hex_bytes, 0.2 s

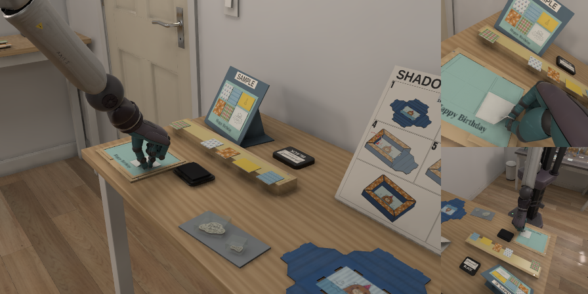R -180 510 996, -14 99 9, 83 7 56, 0, tips 16 39 124, 17 52 125, 6 45 63, -10 43 55, -22 42 51. Base. Camera 533, -1 43 90, 100 2 0

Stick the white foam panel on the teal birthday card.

7FF80180D800800800FFF7F37BA8087F484C808800800800800800800800800800800800800
